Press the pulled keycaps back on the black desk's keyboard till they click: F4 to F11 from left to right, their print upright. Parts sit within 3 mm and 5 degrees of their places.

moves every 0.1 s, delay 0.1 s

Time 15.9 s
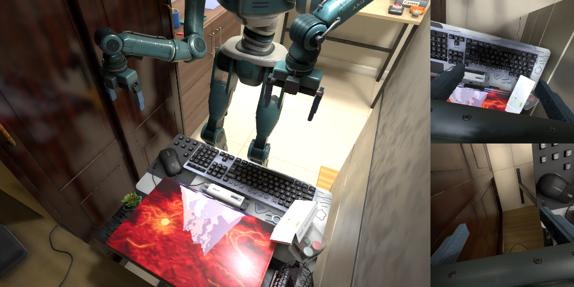C547 R425643430500600500589500455110e478616476 L549620394500600499589500454110e609529424

hold
B496499504
B486495514
B472490527
B459486540
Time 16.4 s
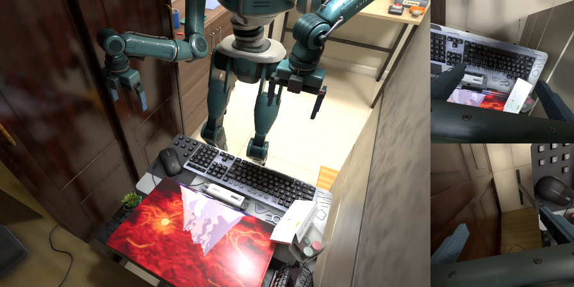C547 R427643430500600500590500456110e479616477 L552620396500600500590500456110e611529427

B450483548
B445481553
B445480554
B448481552
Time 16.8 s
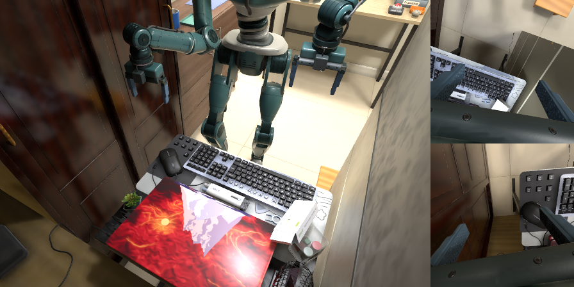C547 R446643439500600500596500471110e489616491 L574620425500600499596500471110e625529460

B456484544
B466488534
B479492521
B492498510
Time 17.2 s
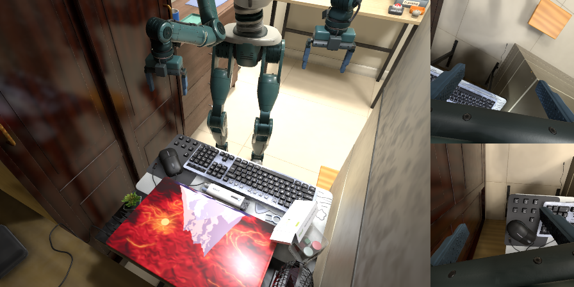C547 R458643448500600499599500483110e495616506 L588619450500600499598500483110e635529493

B502503509
B508508519
B512512533
B514517546
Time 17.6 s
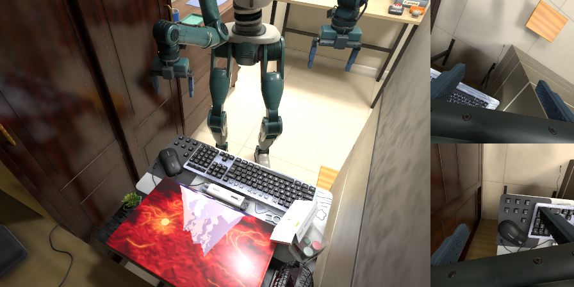C547 R465643443500600500599500488110e499616505 L595620450500600499599500487110e639529498

B516521557
B519524566
B520526571
B521527573
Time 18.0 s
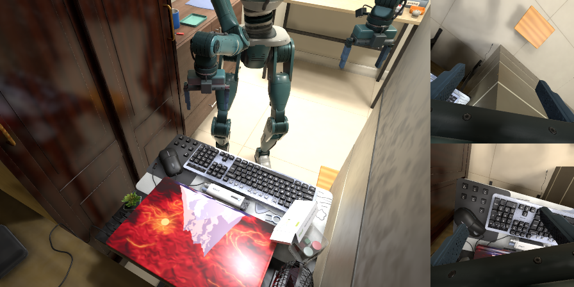C547 R493643426500600500600500503110e518616491 L619620453500600499600500503110e657529508

B521527574
B521526573
B520525567
B518522561
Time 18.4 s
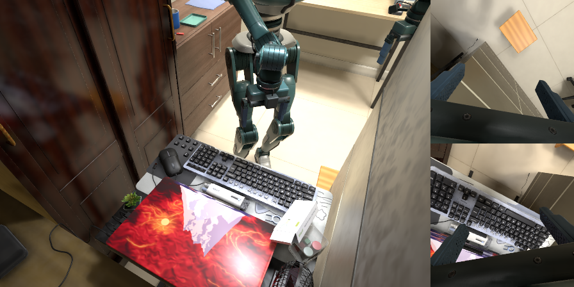C547 R541643407500600500596500527110e546616478 L657620465500600499596500527110e678529525

B515518551
B511514539
B508509526
B504504512
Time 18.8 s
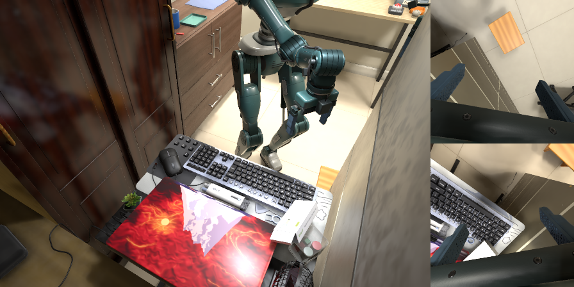C547 R569643403500600500592500540110e568616472 L676620475500600499592500540110e691529540

hold
hold
hold
hold
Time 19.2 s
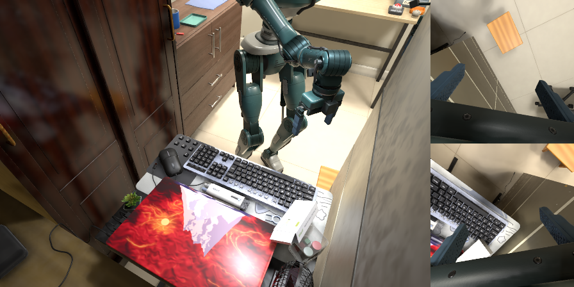C547 R573643402500600500591500542110e570616472 L679620477500600499591500541110e692529542

hold
R500503500 L500503500
R500509500e500509500 L500509500e500509500
R500516500e500517500 L500516500e500517501
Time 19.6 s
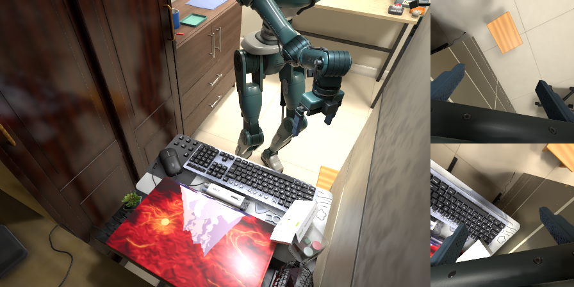C547 R573644402500600500591500542110e570616472 L679621477500600499591500541110e692529542

R500522500e500522500 L500522500e500522500
R500526500e499523501 L500526500e500523498
R500525500e499522501 L500525500e500522498
R500520500e500520500 L500520500e500520500
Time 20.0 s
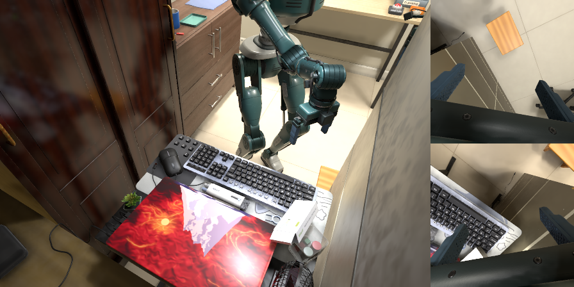C547 R573653402500600500591500542110e570625472 L679630477500600499591500541110e692538541

R500520500e500520500 L500520500e500520500
R500519500e500520500 L500519500e500520501
R500520500e500520500 L500519500e500520500
R500519500e500520500 L500519500e500520500
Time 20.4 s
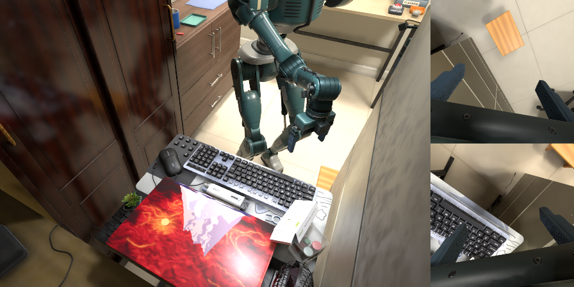C547 R573663402500600500591500542110e570633472 L679640477500600499591500541110e692547541

R500518500e501519500 L500518500e500519501
R500513500e501517498 L500513500e499517503
hold
hold
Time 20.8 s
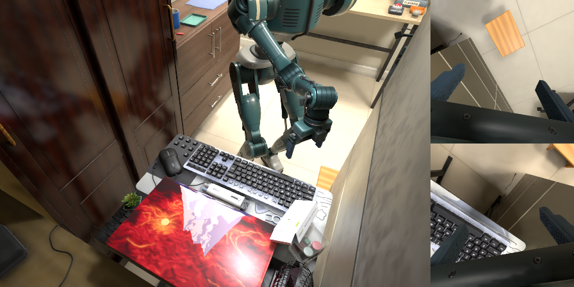C547 R573670402500600500591500542110e570642472 L679646477500600499591500542110e692555542

hold
hold
hold
R488501497498506500480
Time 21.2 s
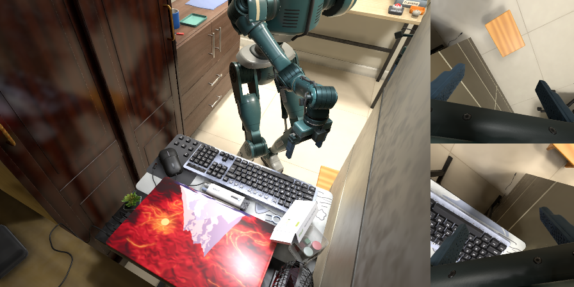C547 R573669402500600500591500542110e570642472 L679646477500600499591500542110e692555542

R475501494496512499500
R464501491494516498500
R459501490493519498500
R456501489493520499500
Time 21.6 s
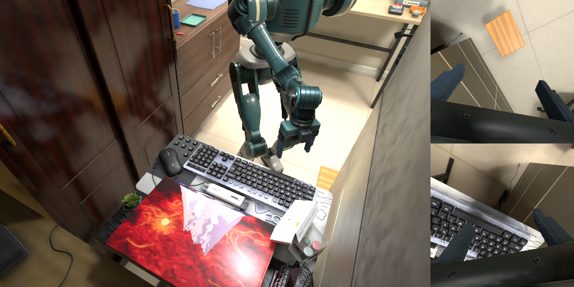C547 R561669399502600493597500524090e568644472 L679646477500600499591500542110e692555542

R456501489493520500500
R456502487493520500500
R456502486493520500500
R457503485492519501500
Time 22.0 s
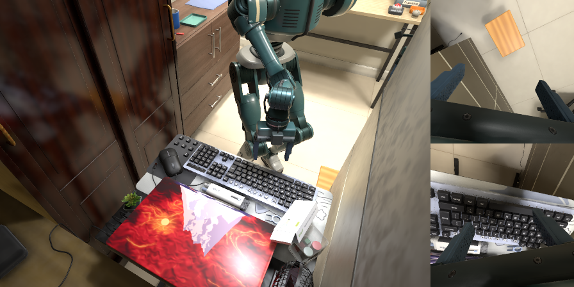C547 R545670394499599484600500498090e562647469 L679646477500600499591500542110e692555542

R457503484492518502500
R457504484493518503500
R459504484493517503500
R466503487494514502500
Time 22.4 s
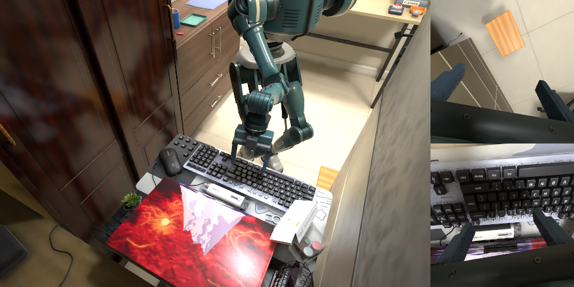C547 R524671386490596473594500467090e556648466 L679646477500600499591500542110e692555542

R475501491496511502500
R487501495
R497501498499501501500
R500500500499500500500
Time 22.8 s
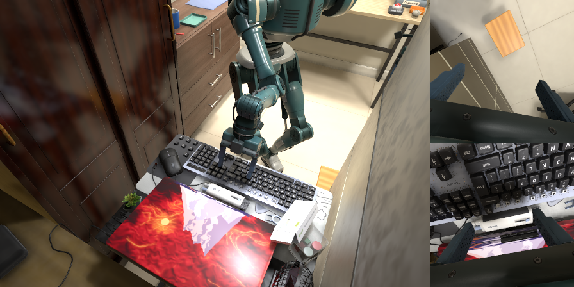C547 R515672383485594470589500455090e552648463 L679646477500600499591500542110e692555542

hold
hold
R499500501 B500500501
R496500503500501500500 B501500503
R492500505 B502500506
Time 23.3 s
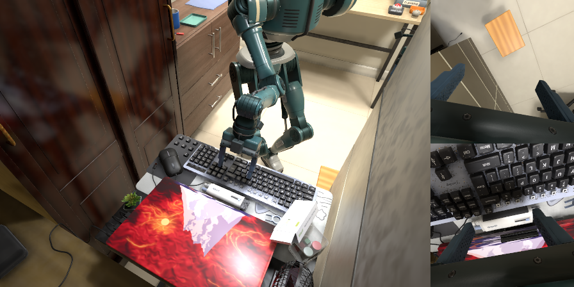C547 R515672383485594469589500455090e552649463 L679646477500600499591500542110e692555542

R488501506500502500500 B503500509
R486501508500502500500 B504500511
R483500510500503500500 B504500513
R481500511500503500500 B505500515
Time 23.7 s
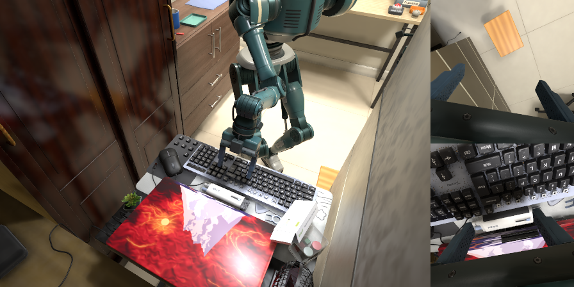C547 R514672383485594469589500455090e553650462 L681646478500600499590500544110e693555544

R478500512500503500500 B506500517
R477500513501504500500 B506500519
R475500515501504500500e495503501 B506500520
R473500517500504500500 B507500522
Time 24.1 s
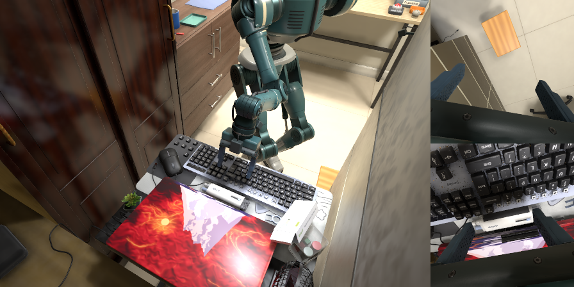C547 R514672383485594470589500455090e555652460 L685646482500600499588500548110e694555548

R472500516500505500500 B508500522
R471500516500505501500 B508500523
R471500517500505500500 B508500523
R471500518500505500500 B508500524
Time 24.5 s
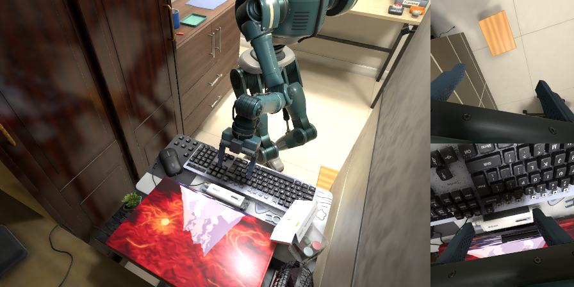C547 R514672383484594469589500455090e559654457 L691646487500600499584500554110e695555553

R471501517500505500500 B507500523
R472501516500504500500 B507500523
R473500516500504500500 B507501522
R475500515501504500500 B507501521
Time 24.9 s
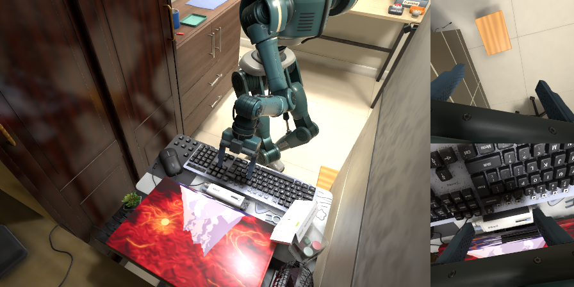C547 R514672383485594469589500455090e562656453 L696646493500600499580500560110e695555559

R476500514501504500500 B507500519
R477500513500504500500 B506500518
R480501512500503500500 B505500516
R483500510500503500500 B505500514
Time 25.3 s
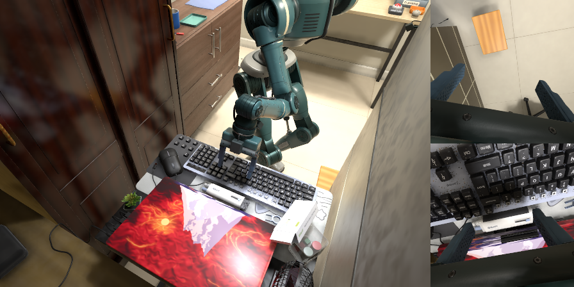C547 R514672383485594470589500455090e564658450 L700646497500600499577500564110e696555564

R484500509500503501500 B504500512
R487500507500502501500 B503500510
R491500506500501500500 B502500508
R494500503 B502500506
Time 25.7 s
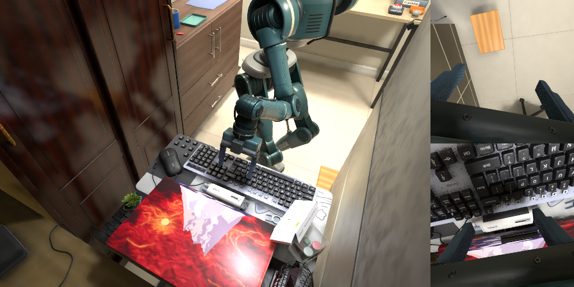C547 R514672383484594469589500455090e566659449 L703646501500600499574500567110e696555567

R497500501500501500500
hold
hold
hold
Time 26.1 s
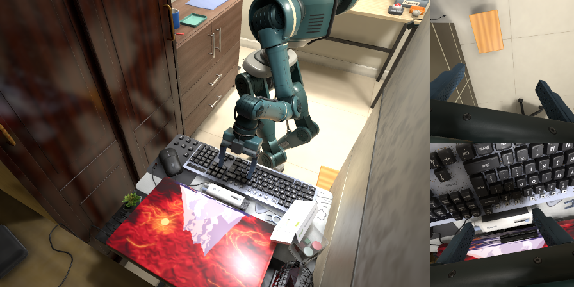C547 R515672383484594469589500455090e566659448 L704646502500600499573500568110e696555568

hold
R494506489495500503500
R487512478489500506500
R482517469486500507500
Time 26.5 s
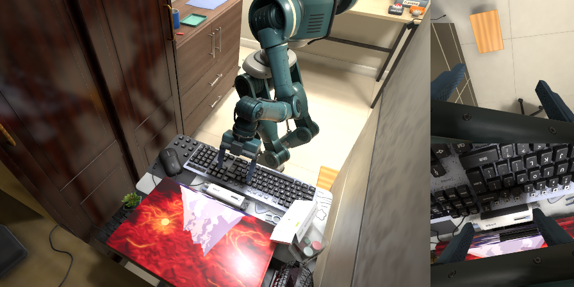C547 R513674380481592464589500455090e566660449 L704646502500600499573500568110e696555568

R481518465486500507500
R483515469490500505500
R487511477495500503500
R491505484
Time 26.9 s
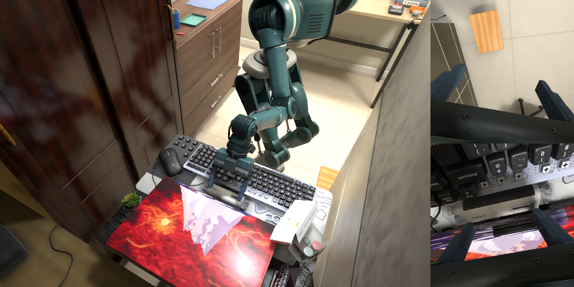C547 R506680366475583450589500455090e563662450 L704646502500600499573500568110e696555568

R494502488499500501500
R495500490
R495500491
R493498489
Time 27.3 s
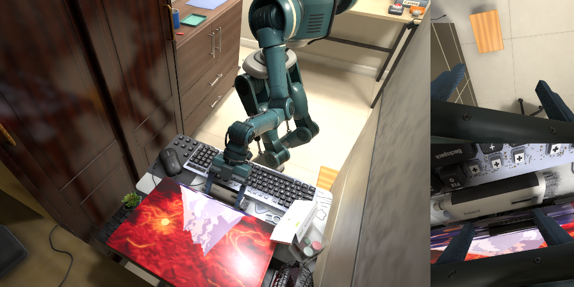C547 R504682362474582450589500455090e560661448 L704646502500600499573500568110e696555568

R491498486
R491498486
R493499488
R493499488
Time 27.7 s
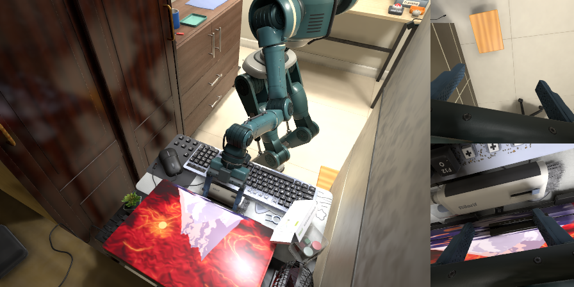C547 R502682359474583451589501455090e558659445 L704646503500600499573500568110e696555568

hold
hold
R498499497
R499499499499500500460
R503496507506500496460
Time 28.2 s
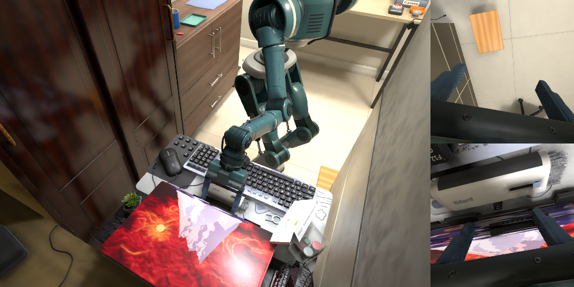C547 R501682357474583450589501455090e557659443 L704646502500600499573500568110e696555568

R508494517514500492460
R512495525525500487460
R514495528532500483460
R511495524529500484500
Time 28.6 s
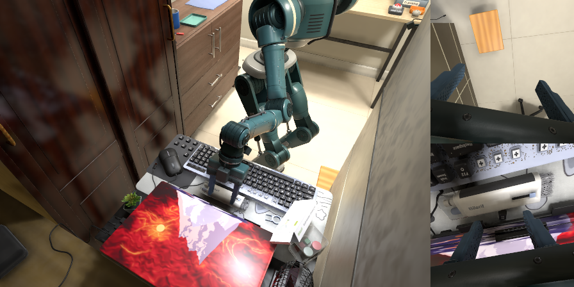C547 R505680365487596475589500455059e555655437 L704646502500600499573500568110e696555568

R508496517522500488500e490478478
R505498509513500493500e497485486
R502499503
hold
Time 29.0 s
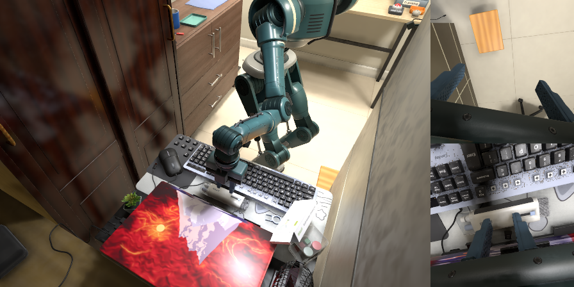C547 R508679371501600502589500455032e551646428 L704646502500600499573500568110e696555568

hold
R494501490501500500500
R489503480
R487506477
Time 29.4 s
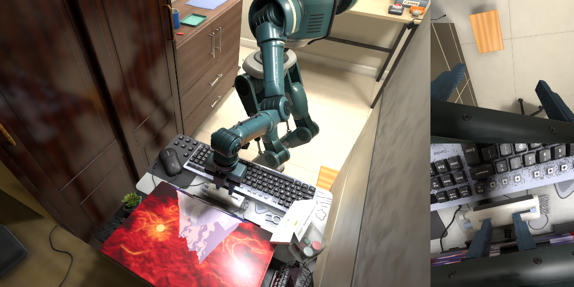C547 R506679368501600503589500455032e549645426 L704646502500600499573500568110e696555568

R489509480500500500500
R493513487
R496516493
R498517496
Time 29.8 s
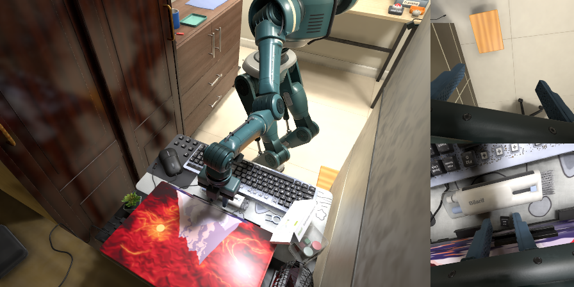C547 R502683361501600503589500455032e542639422 L704646502500600499573500568110e696555568

R498516497
R499513498
R499508499
R500504500
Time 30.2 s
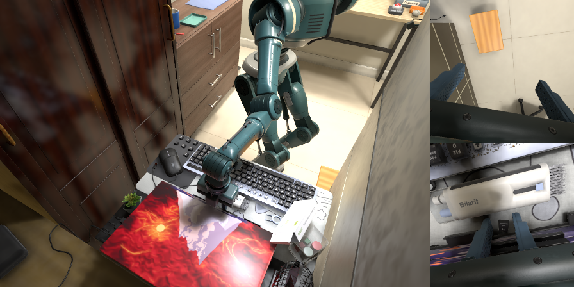C547 R502690360501600503589500455032e540639422 L704646502500600499573500568110e696555568

R500501500
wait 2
R500500500
R500498500500500500497
hold
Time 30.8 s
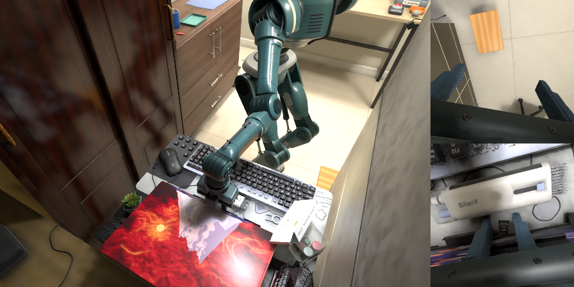C547 R502690360501600503589500455032e540639422 L704646502500600499573500568110e696555568

R500499500500500500497
hold
R500500500500500500497
hold
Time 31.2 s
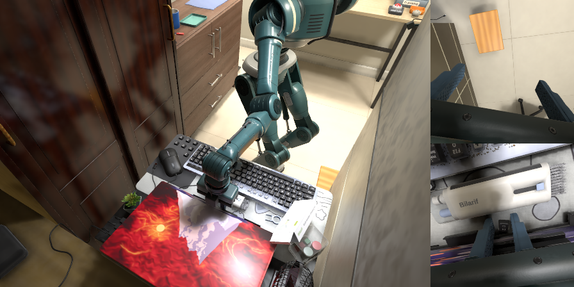C547 R502689360502600503589500455024e540639422 L704646502500600499573500568110e696555568

R500500500500500500497
hold
R500500500500500500497
hold
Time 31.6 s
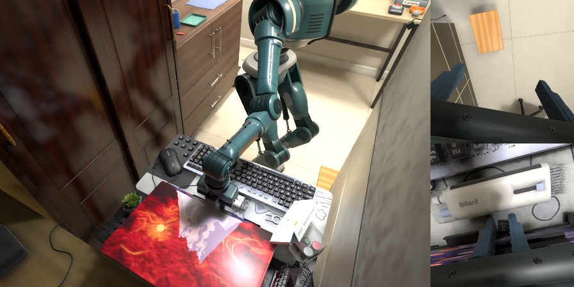C547 R502689360502600503589500455018e540639422 L704646502500600499573500568110e696555568

R500500500500500500497
hold
R500500500500500500497
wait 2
R502500502501500500500
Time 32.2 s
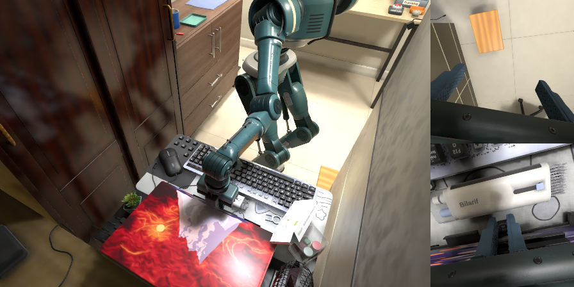C547 R502689360501600503589500455015e540639422 L704646502500600499573500568110e696555568

R504500503
R505500503501500499500
R505500503501500499500
R510500498
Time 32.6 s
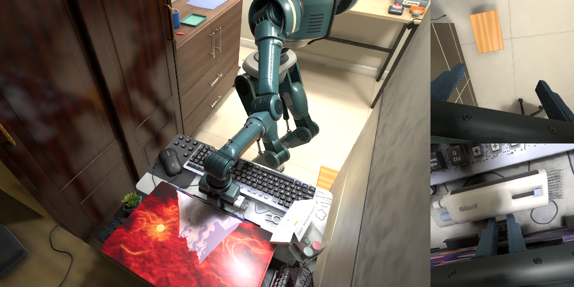C547 R503689361502600504589500455015e541640423 L704646502500600499573500568110e696555568

R516500493
R521500489
R524500487
R526499486
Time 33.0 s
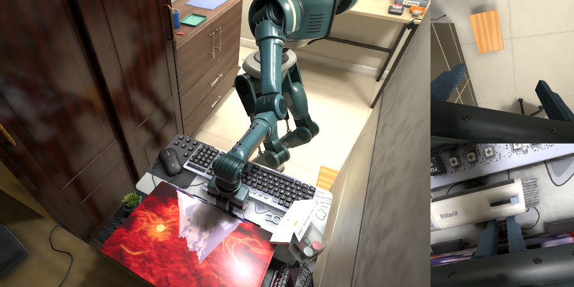C547 R511689358502600505589500455015e544639422 L704646502500600499573500568110e696555568

R526500486
R526500486
R526500488
R526500496
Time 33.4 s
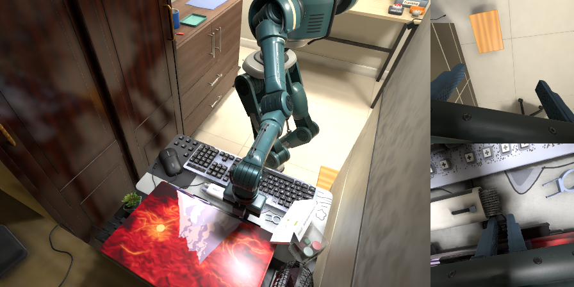C547 R521689353501600505589501454015e548635420 L704646502501600499573500568110e696555568

R530501503
R522501509
R510500511500500500509
R504500507
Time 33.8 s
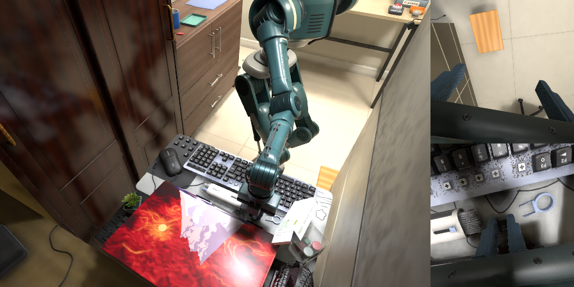C547 R531689354502600505589500455015e555638422 L704646502500600500573500568110e696555568

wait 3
R500500500
hold
hold
R500492500501505499500
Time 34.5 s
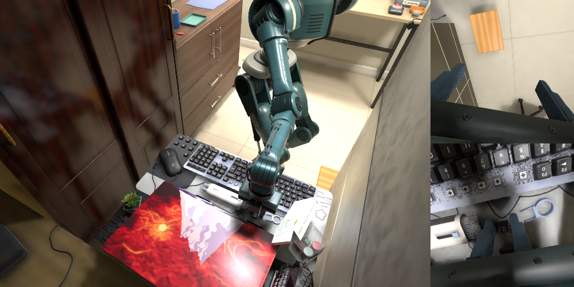C547 R531689356502600505589500455024e557639423 L704646502500600499573500568110e696555568

R501486500502513499500
R501489498504526498500
R502496498505537495500
R502499497505542494500
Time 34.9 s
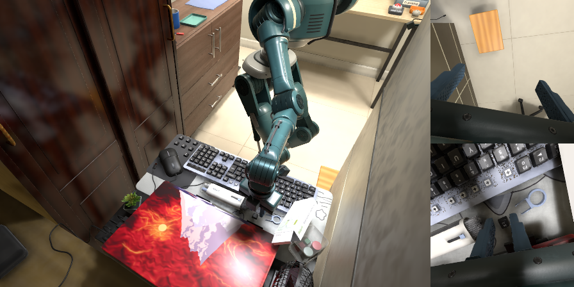C547 R532685355507599508573500432024e557636421 L704646502500600499573500568110e696555568

R502499497504544493500
R502498497503544492500e503490495
R501498496502543492500
R500499496500544492500
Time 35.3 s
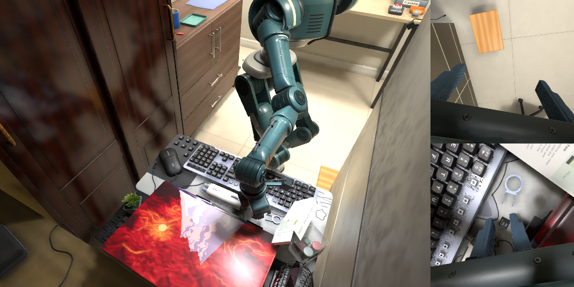C547 R533685354523597504517500401024e556631418 L704646502500600499573500568110e696555568

R499499497499542493500
R500499498499534494500
R500500498499525496500
R499500498499513498500
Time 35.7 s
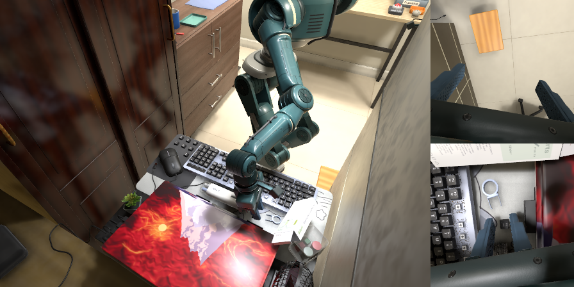C547 R532684353531594487461500408024e561630419 L704646502500600499573500568110e696555568

hold
R500500500500500500500
hold
R500501500
R500506500500497500500
R500511501500495500500
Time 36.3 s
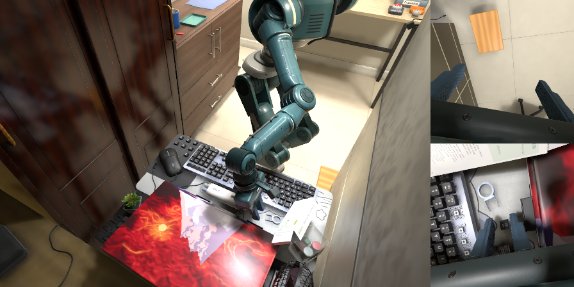C547 R532684352531594485455500411024e563630419 L704646502500600499573500568110e696555568

R500510501
R500506500
hold
hold
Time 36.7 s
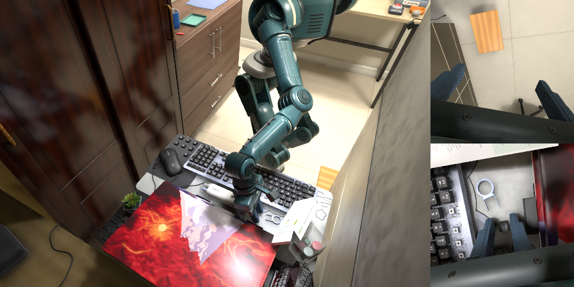C547 R532688352531594486459500409024e561631419 L704646502500600499573500568110e696555568

R500500500500500500488
hold
hold
hold
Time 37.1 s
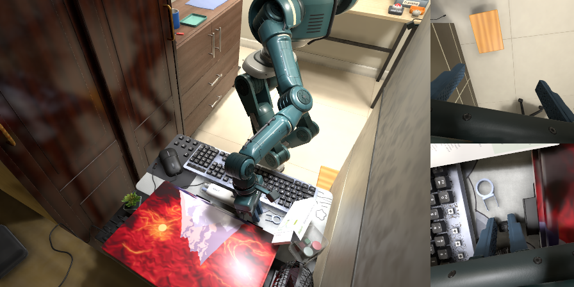C547 R532688352531594486459500409016e561632419 L704646502500600499573500568110e696555568

hold
R501500500500500500496
hold
R500500500
hold
R500499500500500500508
R500494500
R500489500
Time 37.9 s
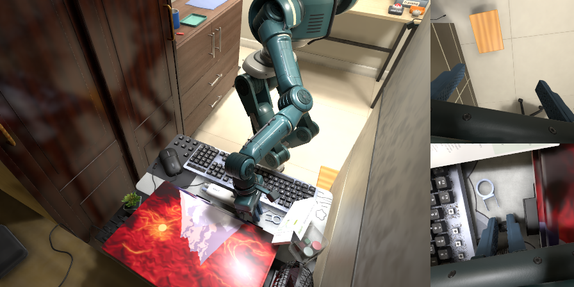C547 R533688352531594486458500409015e562631419 L704646502500600499573500568110e696555568

R500487500
R501487500
R503487502
R506486504
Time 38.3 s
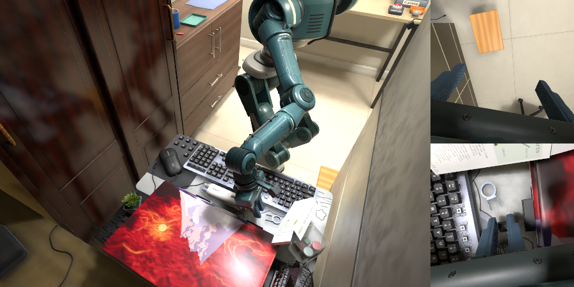C547 R533682353531594486459500409015e563630419 L704646502500600499573500568110e696555568

R512486508500501500500
R518488512
R520493513500502500500
R520498513500502500500
